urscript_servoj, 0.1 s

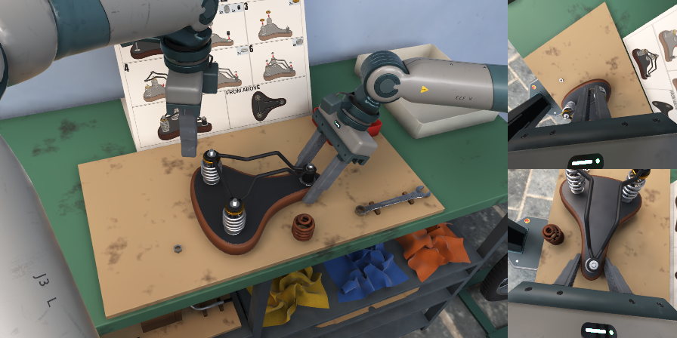R joints 97 47 -95 109 -73 66 -31, 578 -140 33, 0 42 -91, 100 0 0, 55. L joints 127 14 -124 85 129 -74 123, 636 69 151, 0 1 -100, 93 -37 -1, 12. Torso joints 591. Base. Camera 109 207 676, 61 -31 -73, -38 -92 8
servoj([1.6845, 0.8146, -1.6617, 1.8956, -1.2807, 1.1574, -0.5411]) # right
rq_move(146) # right
servoj([2.2148, 0.2513, -2.1647, 1.4881, 2.2473, -1.2994, 2.1413]) # left
rq_move(231) # left
set_torso([0.591])
set_base([0.000, 0.000, 0.0000])

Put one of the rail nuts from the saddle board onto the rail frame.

servoj([1.6840, 0.8165, -1.6612, 1.8953, -1.2790, 1.1577, -0.5433]) # right
rq_move(166) # right
servoj([2.1974, 0.2003, -2.1441, 1.4440, 2.2576, -1.2968, 2.3378]) # left
rq_move(255) # left
